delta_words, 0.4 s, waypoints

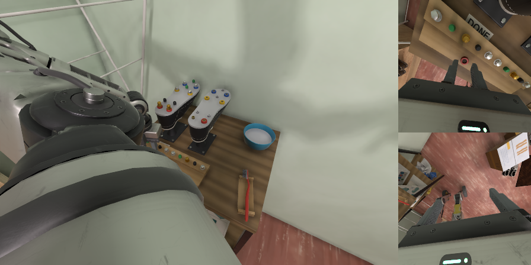R 431 267 -130, 0 100 0, 53 0 -85, 110. L -186 478 399, 0 100 0, 99 0 -13, 31. Base. Head 58 44. Camera 530, 0 69 72, 100 0 0

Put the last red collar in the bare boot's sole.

R right 0 L down 25 tipaway 0 B500500500
